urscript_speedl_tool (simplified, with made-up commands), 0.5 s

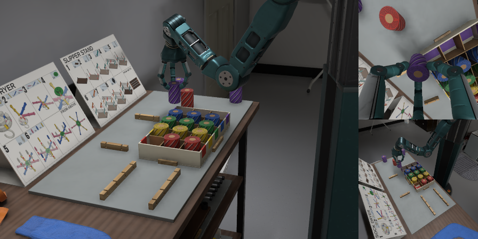R -33 576 1711, -1 100 1, 10 1 -99, 42, tips 0 -31 152, 25 14 152, -24 14 152. Base. Camera 729, -1 39 92, 100 2 0

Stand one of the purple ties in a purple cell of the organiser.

speedl(in_tool([0.043, 0.086, 0.010, 0.00, 0.01, 0.19]), a=5)
rq_move(210)
set_thumb([0.000, 0.000, 0.000])
set_index([0.000, 0.000, 0.000])
set_middle([0.000, 0.000, 0.000])
set_base([0.000, 0.000, 0.000])
